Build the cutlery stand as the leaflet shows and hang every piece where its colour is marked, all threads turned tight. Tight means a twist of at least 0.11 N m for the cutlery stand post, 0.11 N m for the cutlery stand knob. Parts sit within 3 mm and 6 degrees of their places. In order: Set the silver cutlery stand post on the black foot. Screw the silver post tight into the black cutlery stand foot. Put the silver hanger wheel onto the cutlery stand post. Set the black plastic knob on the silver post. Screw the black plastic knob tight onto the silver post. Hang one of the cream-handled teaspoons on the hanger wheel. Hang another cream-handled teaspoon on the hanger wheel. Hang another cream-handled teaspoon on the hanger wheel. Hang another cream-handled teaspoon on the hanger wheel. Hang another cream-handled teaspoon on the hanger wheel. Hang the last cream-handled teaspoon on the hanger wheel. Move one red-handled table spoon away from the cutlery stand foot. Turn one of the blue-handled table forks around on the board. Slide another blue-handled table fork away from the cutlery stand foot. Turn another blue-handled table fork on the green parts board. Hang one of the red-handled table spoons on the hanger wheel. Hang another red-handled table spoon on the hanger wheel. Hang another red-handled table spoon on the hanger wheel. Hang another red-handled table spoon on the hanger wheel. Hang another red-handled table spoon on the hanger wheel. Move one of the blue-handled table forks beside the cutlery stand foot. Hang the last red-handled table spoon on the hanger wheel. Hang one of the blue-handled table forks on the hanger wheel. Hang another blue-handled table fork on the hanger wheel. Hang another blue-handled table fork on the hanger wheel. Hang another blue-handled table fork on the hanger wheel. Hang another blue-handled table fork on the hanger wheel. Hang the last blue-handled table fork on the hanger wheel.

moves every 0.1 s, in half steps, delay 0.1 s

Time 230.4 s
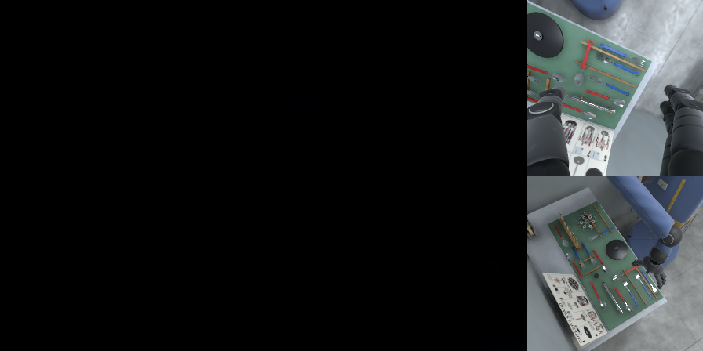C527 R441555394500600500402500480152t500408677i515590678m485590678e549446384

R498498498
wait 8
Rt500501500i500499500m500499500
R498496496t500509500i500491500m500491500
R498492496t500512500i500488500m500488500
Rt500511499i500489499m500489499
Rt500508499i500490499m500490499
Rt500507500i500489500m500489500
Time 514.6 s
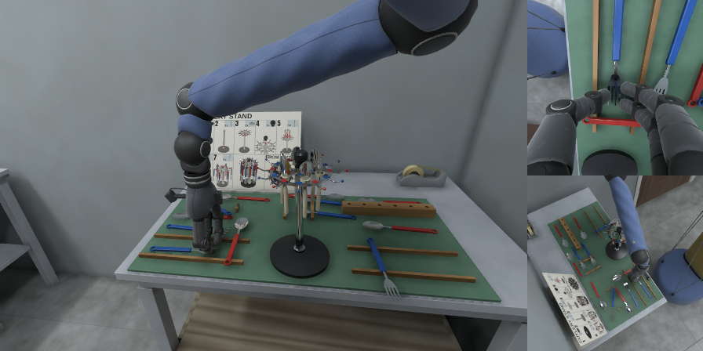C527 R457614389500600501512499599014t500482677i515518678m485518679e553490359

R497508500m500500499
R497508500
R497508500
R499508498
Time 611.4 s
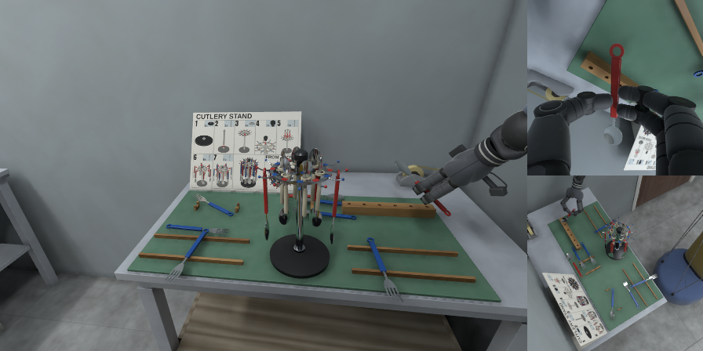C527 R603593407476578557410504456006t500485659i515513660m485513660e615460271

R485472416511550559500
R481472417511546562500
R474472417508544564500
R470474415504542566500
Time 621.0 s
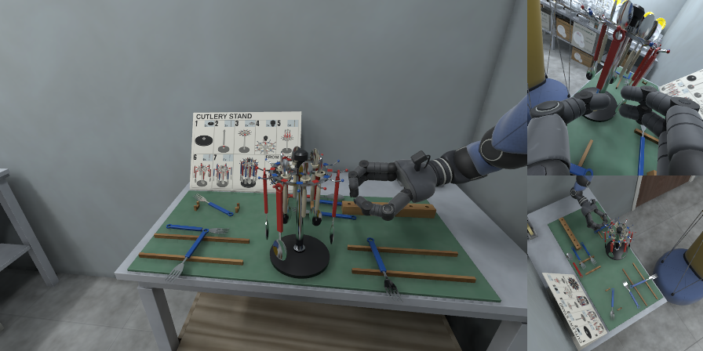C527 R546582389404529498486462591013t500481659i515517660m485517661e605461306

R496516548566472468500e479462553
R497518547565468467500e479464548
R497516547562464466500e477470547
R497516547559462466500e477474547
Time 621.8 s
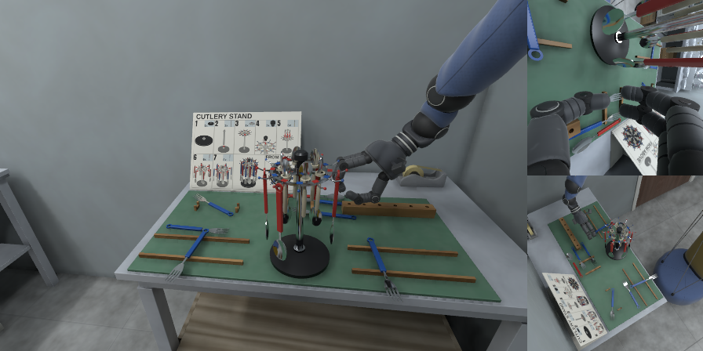C527 R547592410428570499430429507014t500481659i515517660m485517661e597447325

R495518546547446465500e474508539
R493518548542444466500e471516541
R493518548538440467500e466522545
R494518549535438467500e465528543
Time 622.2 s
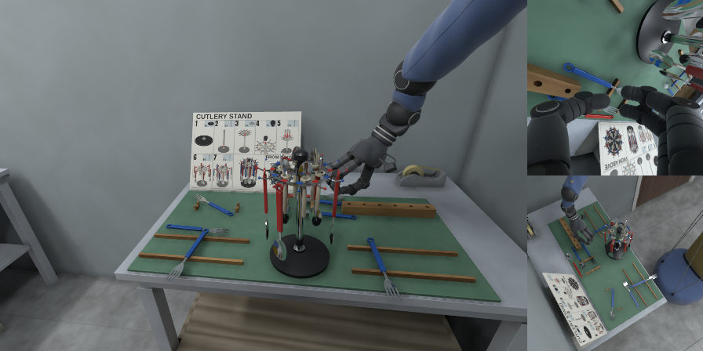C527 R546597421447585500424453455014t500481659i515517660m485517661e592447333

R494518549533436468500e465532543
R493520548528434467500e458532544
R492520546523436468500e450522554
R492524543519438469500e447526556
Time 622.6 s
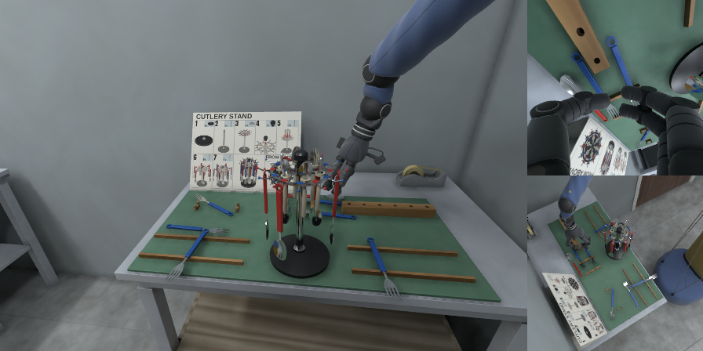C527 R547602432469595500449484415014t500481659i515517660m485517661e585452341

R493528540516446471500e448526551
R493538528512460479500e455532543
R495540516506474485500e465540526
R498536507
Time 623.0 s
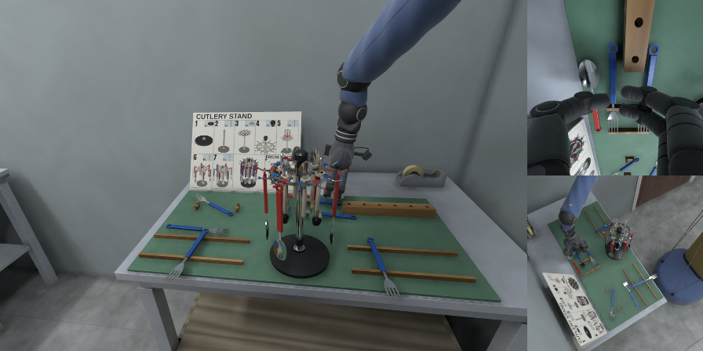C527 R547610440485599502481499402014t500481659i515517660m485517661e576456351

R498524501
R498512497502500499500
hold
hold
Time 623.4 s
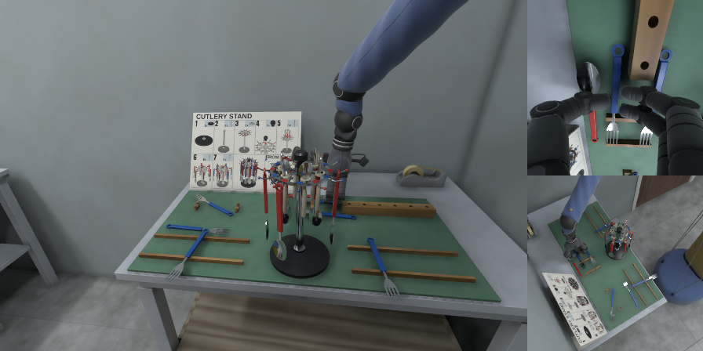C527 R546615440487599502485500401014t500481659i515517660m485517661e573461353

hold
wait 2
R499500498
R499502498
R498502497
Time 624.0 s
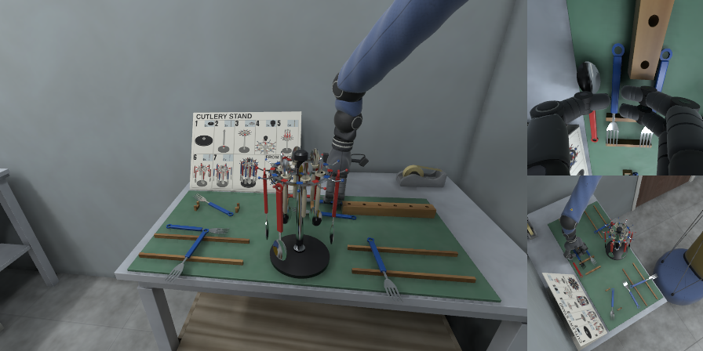C527 R546615440488599502485500401014t500481659i515517660m485517661e573461353

R498502497
R498504497
R499506498
R499508498
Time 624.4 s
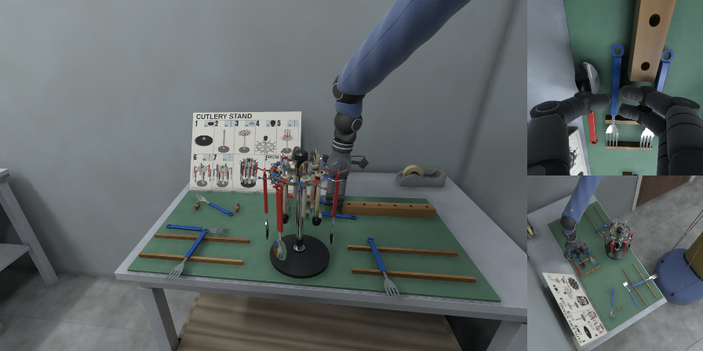C527 R546617440487599502485500401014t500481659i515517660m485517661e572462353

R497508500
hold
hold
hold
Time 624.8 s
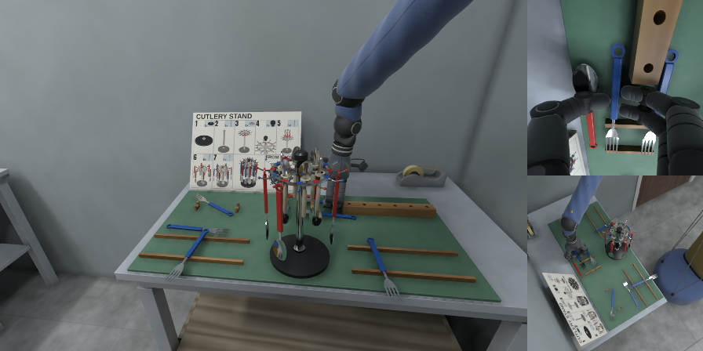C527 R546619440487599502485500401014t500481659i515517660m485517661e571464353

Rt500505499i500495499m500495499
Rt500506500m500494500
Ri500495500
Rt500499500i500499500m500499500
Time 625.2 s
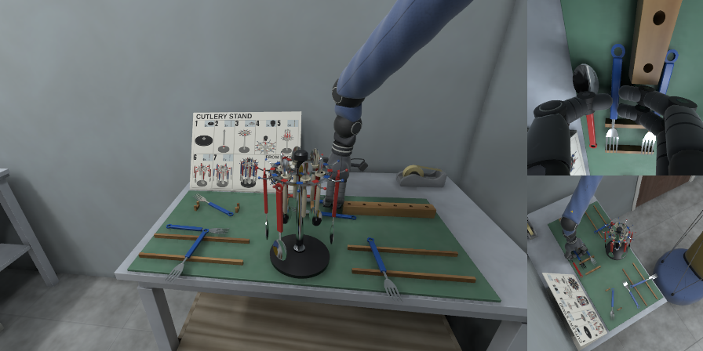C527 R546619440487599502484500401006t500485659i515514660m485514661e572464353

Rt500501498i500499499m500498498
Rt500502497i500498498m500497497
Ri500499499m500498498
Rt500503498i500498499
Rm500497499
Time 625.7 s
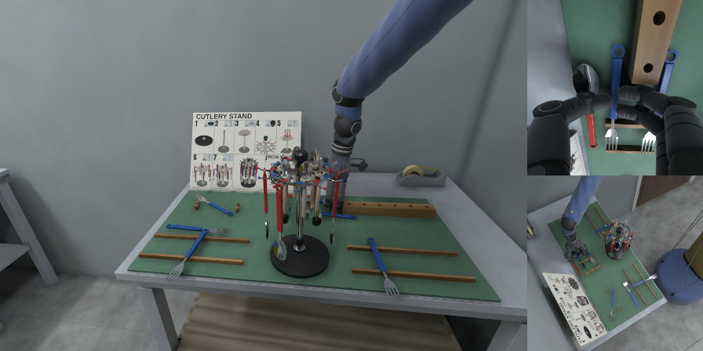C527 R546619440487599502484500401006t500485658i515513659m485513660e572464353

Rt500504498i500497499
R498496497t500505498
R498492497
R499488498m500496498
R499484498
R499484498
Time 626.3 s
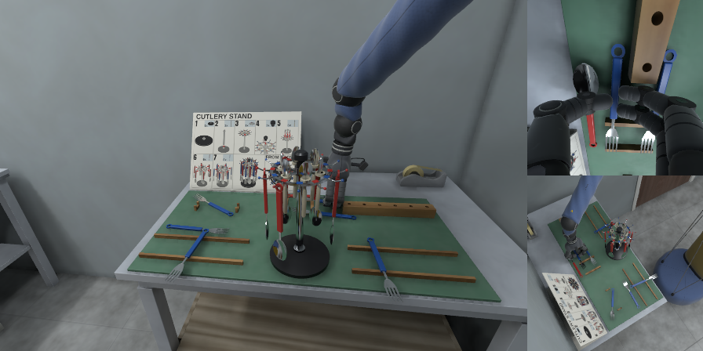C527 R546618440488599502484500401006t500485659i515513660m485513660e572463353

R499486498
R498486497
R496484498
R497484500
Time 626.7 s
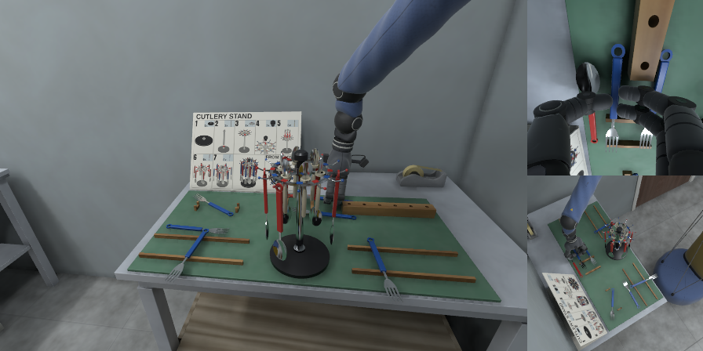C527 R546615440488599502484500401006t500485659i515513660m485513660e573462352

R499484498t500505497i500496498m500495498
R499486498
R499484498
R499484498
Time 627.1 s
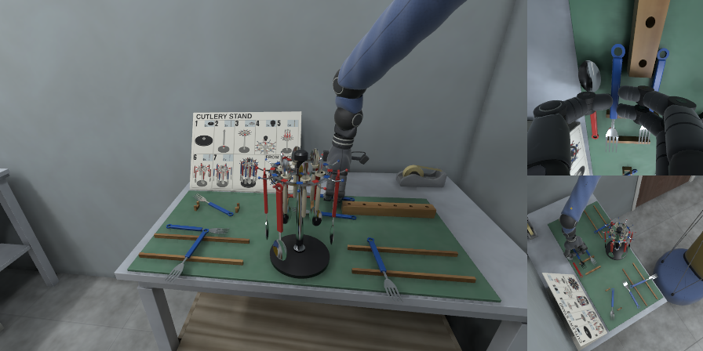C527 R546613440487599502485500401006t500485659i515513660m485513660e574460352

R499484498
R498486497
R498486497
R498486497
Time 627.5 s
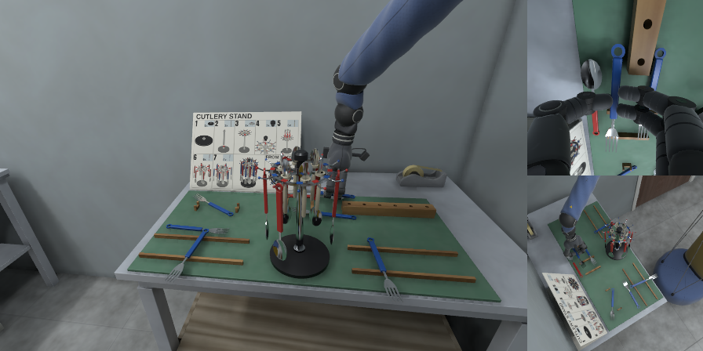C527 R546610440488599502484500401006t500485659i515513660m485513660e575458351

R499486498
R499486498
R497488500
hold
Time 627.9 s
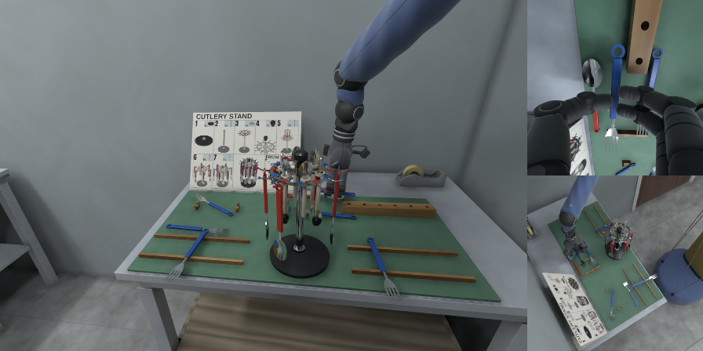C527 R546608440487599502484500401006t500485659i515513660m485513660e575457351

hold
hold
R499488486
R501478467500500497500
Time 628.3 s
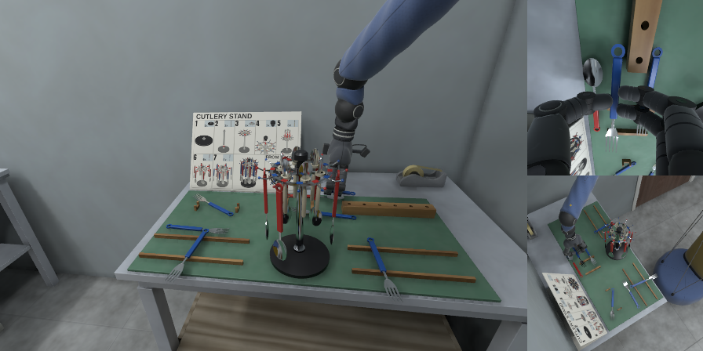C527 R546607440487599502485500401006t500485659i515513660m485513660e575457351

R506468444498500494500
R508468420497500492500e539472461
R509484401498500491500e544478452
R510504393498500491500e544494448
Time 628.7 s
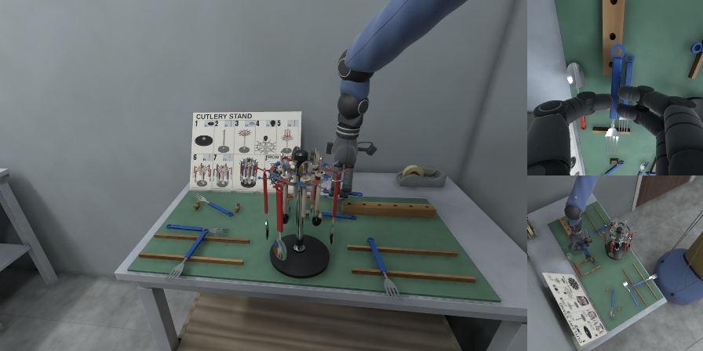C527 R548602427492600502485500401006t500485659i515513660m485513660e583451344

R509532401497498492500e534526452
R507552415497498492500e525546459
R505560436498500494500e511546477
R501552462499500496500e498538494
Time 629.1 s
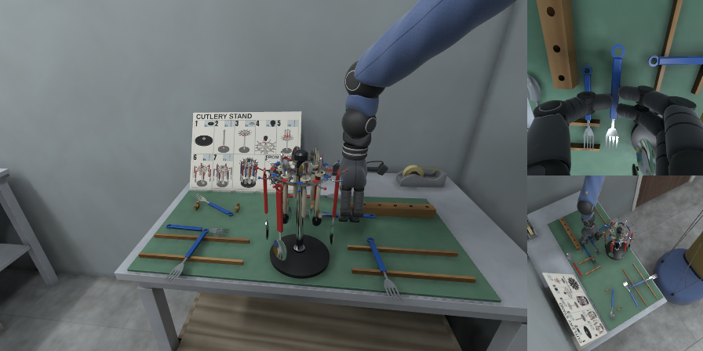C527 R550611407498600501485500401006t500485659i515513660m485513660e591454333

R499538481
R498522491
hold
R498500497
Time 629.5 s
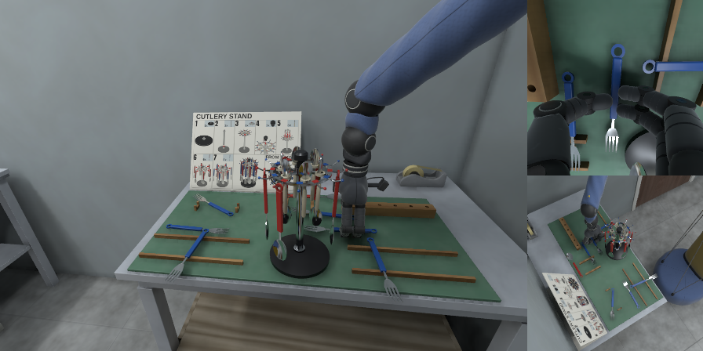C527 R551618403500600500485500401006t500485659i515513660m485513660e591460332

hold
hold
hold
R499500498
R499504498
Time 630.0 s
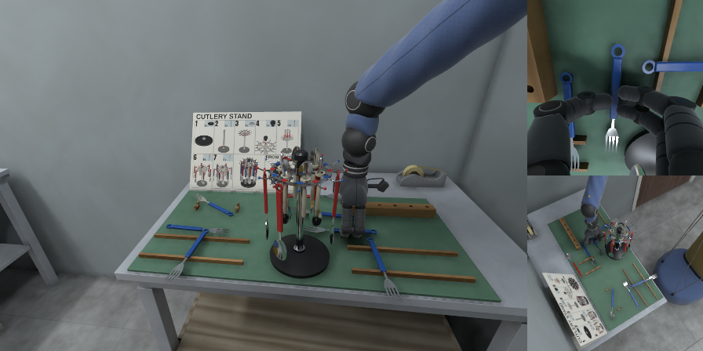C527 R551619403499600500485500401006t500485659i515513660m485513660e591460332

R499506498
R497506500
R497506500
R499496498
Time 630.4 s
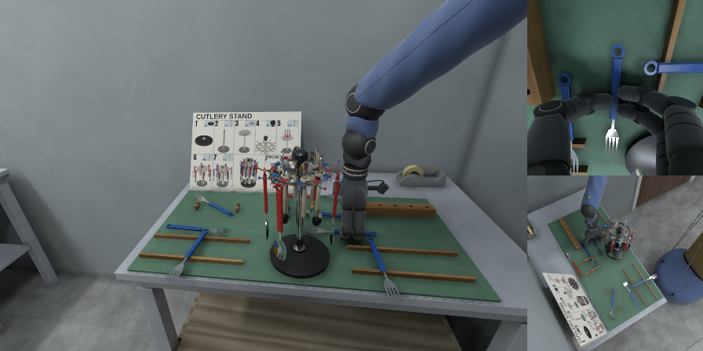C527 R551620403499600500485500401006t500485658i515513660m485513660e591461332

hold
hold
hold
hold
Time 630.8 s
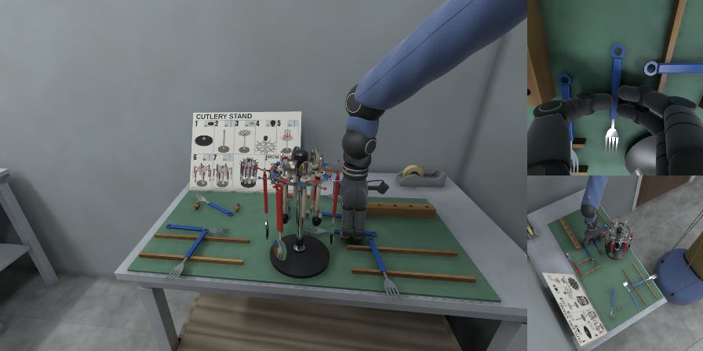C527 R551620403499600500485500401006t500485659i515513660m485513660e591461332

hold
R496496498t500503498i500498499m500498499
Rt500500499i500499500m500499500
Rt500498500i500502500m500502500
Rt500497500i500503500m500503500
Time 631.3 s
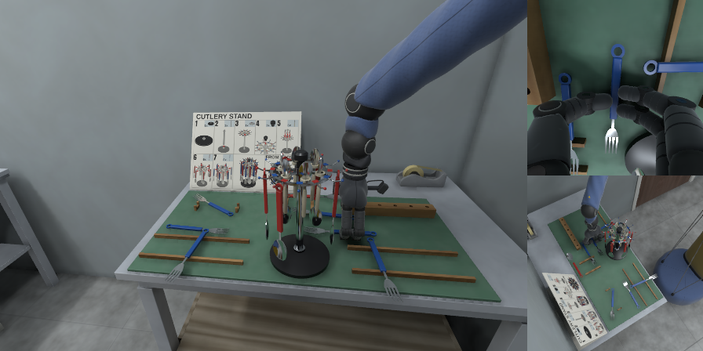C527 R551620403499600500485500401006t500484658i515513660m485513660e591461332

hold
Ri500502500m500503500
hold
Ri500501500
hold
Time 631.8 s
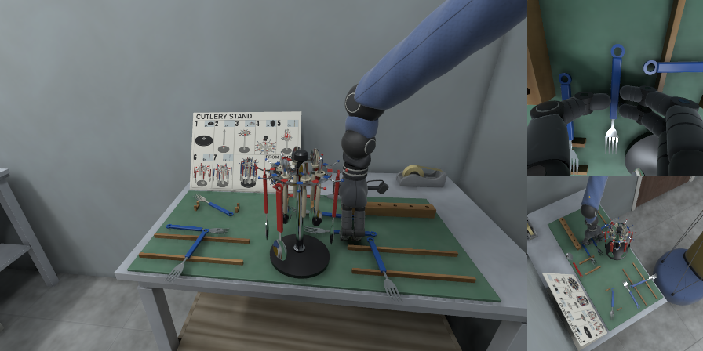C527 R551620403499600500485500401013t500482658i515517660m485517660e591461332

hold
R499488498
R499478498
R498466504500506500500
R499462508500516500500
R500466520502532499500
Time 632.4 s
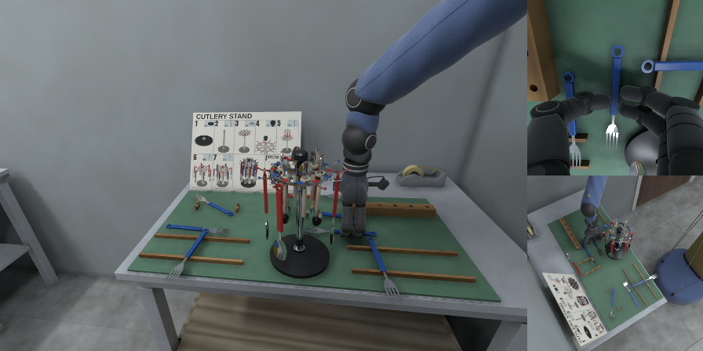C527 R551616403499600500484500401013t500482658i515517660m485517660e592459331

R500472530502548499500
R500482540500562500500
R499492546500570500500e481518521
R493494548502574499500
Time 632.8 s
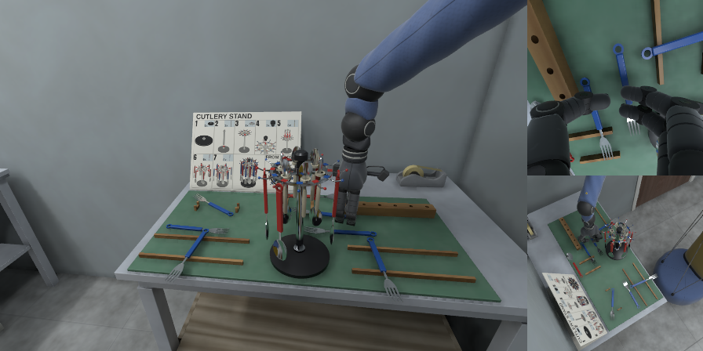C527 R551611410500600501452501412013t500482658i515517660m485517660e591460331

R491492549503576500500
R490494547503576500500
R489494546503576500500
R483494545503576500500e473528525
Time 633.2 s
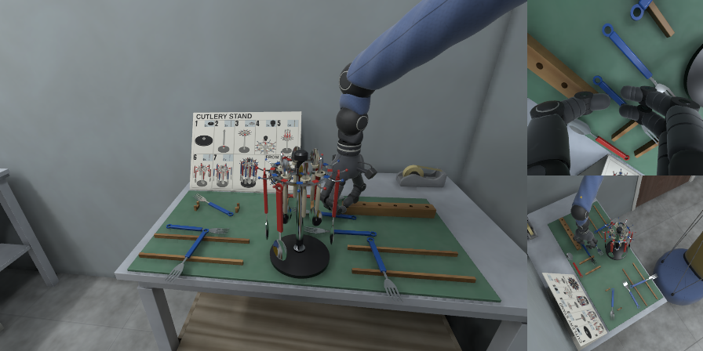C527 R550610421500600502412501452013t500482658i515517660m485517660e587465335

R481494544503576500500e472526526
R479494545503574500500e469530528
R477496542503574500500e469530525
R474494542504576502500e469532525
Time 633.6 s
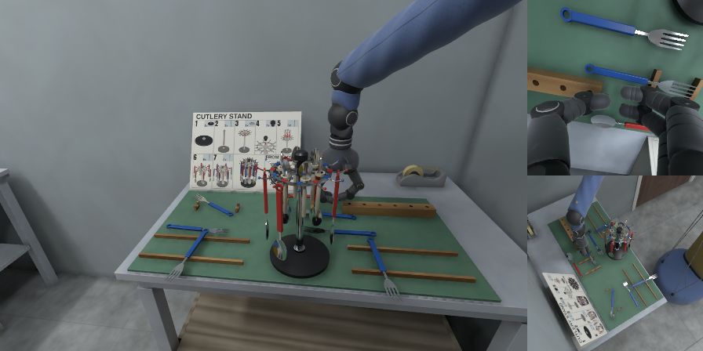C527 R547610431500600503400500507013t500482658i515517660m485517660e582470340

R473494540504576502500e469532523
R471494539504576502500e468530524
R469494538502576503500
R466494535502576503500
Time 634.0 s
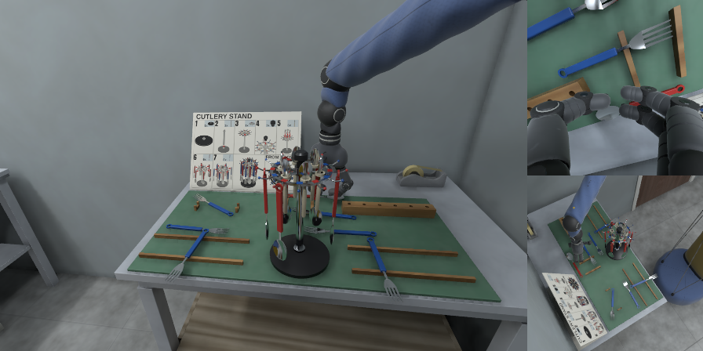C527 R541609440500600505420498560013t500482658i515517660m485517660e576476345

R465494536504576502500
R463496535504574502500
R462496533502574503500e461528524
R466502528502568503500e461526524
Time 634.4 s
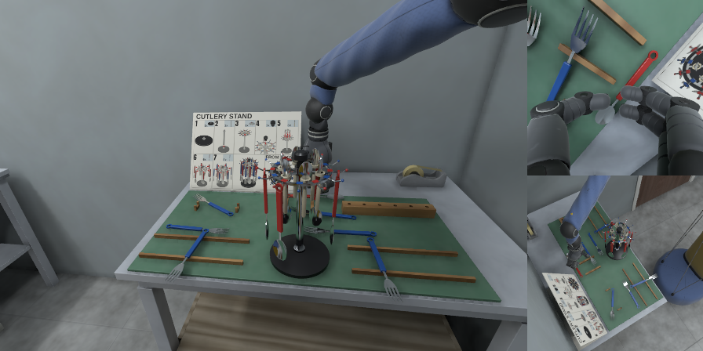C527 R534609449501600506466495594013t500482658i515517660m485517660e569482349

R469510523502558503500e463528520
R476522515504542502500
R484530509503526500500
R491528502502512499500
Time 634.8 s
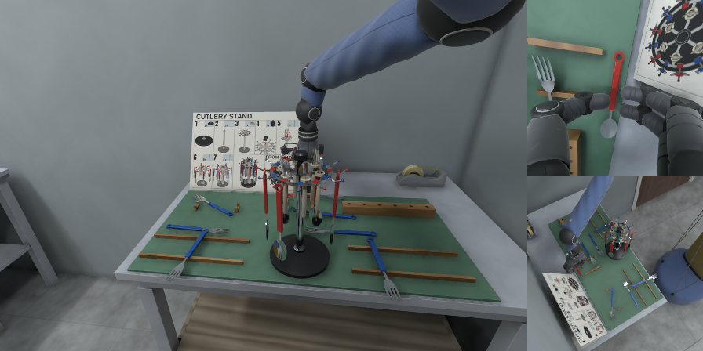C527 R528612454501600507509493599013t500482658i515517660m485517660e562487353

R496520501
R499510498
hold
R498496497
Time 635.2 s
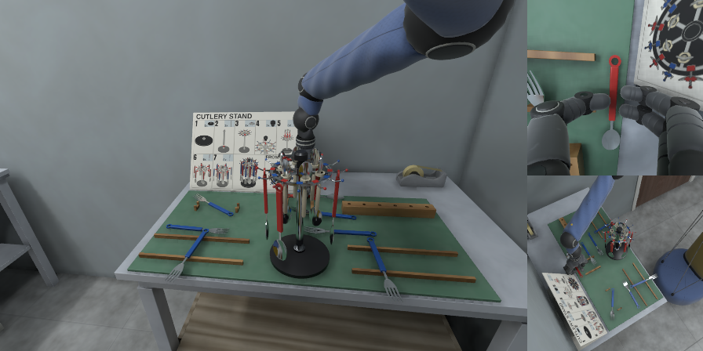C527 R527617455501600507515493599013t500482658i515517660m485517660e560491353

hold
hold
hold
R499498498
R500500497
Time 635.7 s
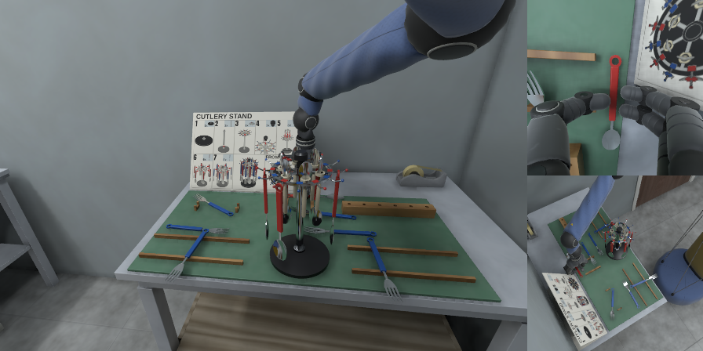C527 R527617455501600507515493599013t500482658i515517660m485517660e560491353

R499502496
R499502496
R500504497
R500506497
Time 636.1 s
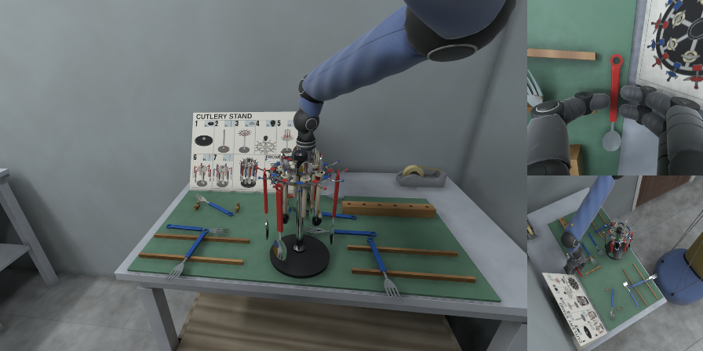C527 R528618454501600507515493599013t500482658i515517660m485517660e560491353

R498506497
R499506498
R499506498
R497506500498500501500i500500501
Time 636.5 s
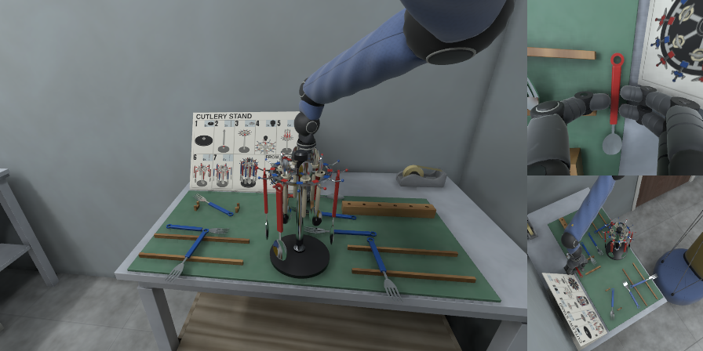C527 R528620454501600507515493599013t500482658i515517660m485517660e560492353

R497506500
R499496498500500500500
Ri500501500
hold
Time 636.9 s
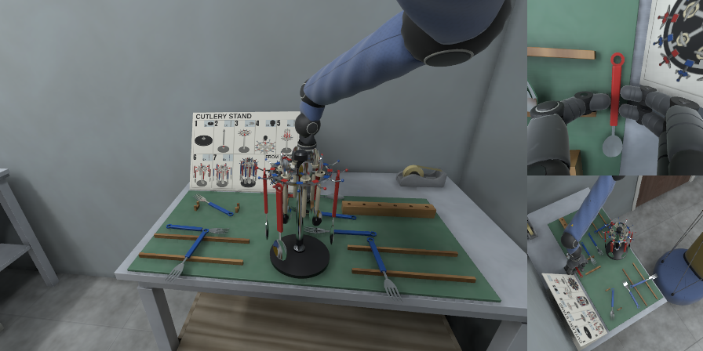C527 R528621454501600507515493599013t500482658i515517661m485517660e559493353

R496496498
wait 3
Rt500504501i500496500m500496500
Rt500505500i500495500m500495500
Ri500495500m500495500
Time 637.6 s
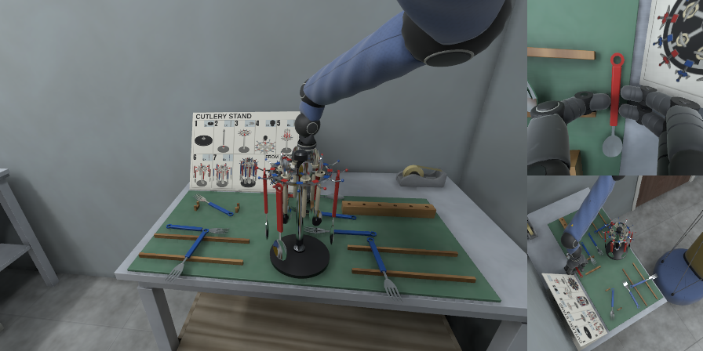C527 R528621454501600507515493599012t500482659i515517660m485517660e559493353

Rt500500499i500499499m500499499
Rt500502498i500498498m500498498
hold
Rm500497499
Rt500503499
